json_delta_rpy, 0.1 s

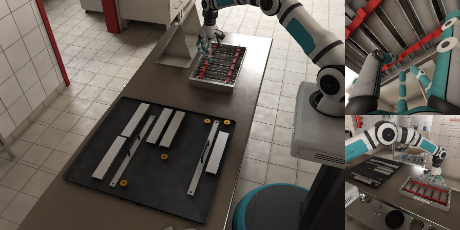R 608 -431 78, 0 4 -100, 100 0 0, 40, tips 0 -29 147, 111 -36 131, 16 22 147, -16 22 147, -111 -36 131. Base. Camera 278 907 933, 27 -67 -69, -94 -34 -4

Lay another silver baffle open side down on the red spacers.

{"arm": {"position": {"x": 3.3, "y": 10.7, "z": 2.5}, "grip": 0.31, "index": {"index_x": 0.7, "index_y": -0.6, "index_z": -1.3}}}
